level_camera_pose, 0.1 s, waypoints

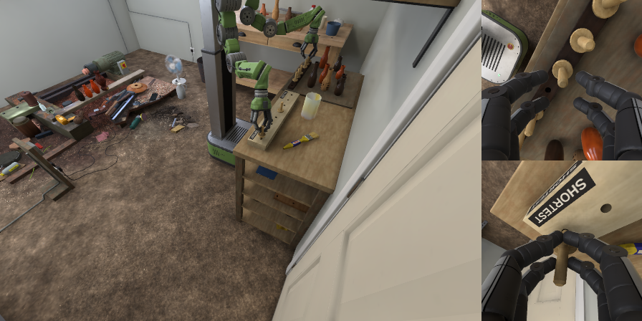R 106 626 762, 4 91 -42, 93 12 34, 0, tips 19 -4 146, 18 9 146, -18 13 147, -18 -13 147. L 502 592 1568, 0 100 0, 100 0 3, 31, tips 18 23 146, 18 -23 146, -18 -23 146, -18 23 147. Base. Camera 1514, 1 75 66, 100 -1 0
R527657441504591458593512534000t500500500i500500500m500500500r500500500 L626648642500600500600500503031t500500500i500500500m500500500r500500500 B500500500

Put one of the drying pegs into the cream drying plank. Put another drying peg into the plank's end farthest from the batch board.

R526658441t500502498i500496499m500492497r500507497 Lm500499500r500501500 B500501500
